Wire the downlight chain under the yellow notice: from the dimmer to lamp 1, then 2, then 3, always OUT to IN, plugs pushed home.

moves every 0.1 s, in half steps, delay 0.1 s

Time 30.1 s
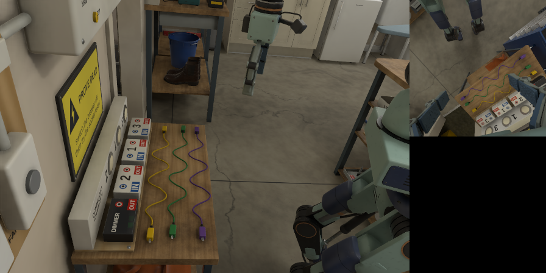C534 R541583440499600500468500405138e616473424

hold
B504497501
B514490504
B526482507
B535476509
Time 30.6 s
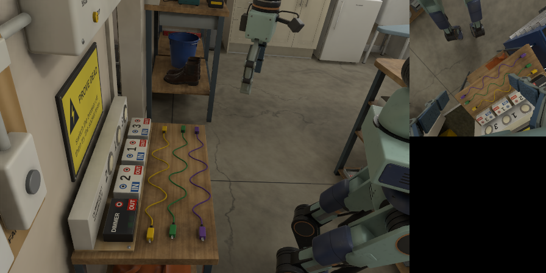C534 R537582444499600501469500405138e612473429

B537475510
B532479508
B521486506
B508494502
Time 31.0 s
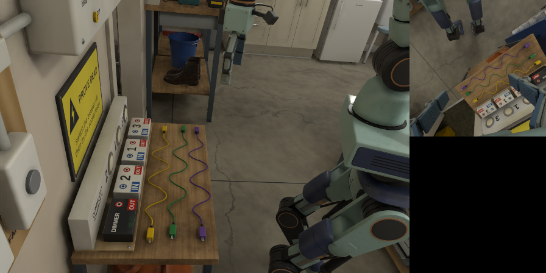C534 R525583455500600500472500404138e602473441

hold
hold
hold
hold
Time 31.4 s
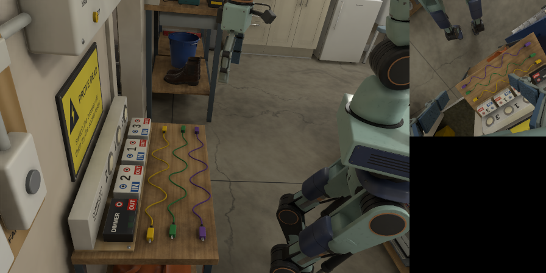C534 R526583455499600500471500404138e602473441

hold
hold
R500506500
R500516500e500516500
R500526500e502528499
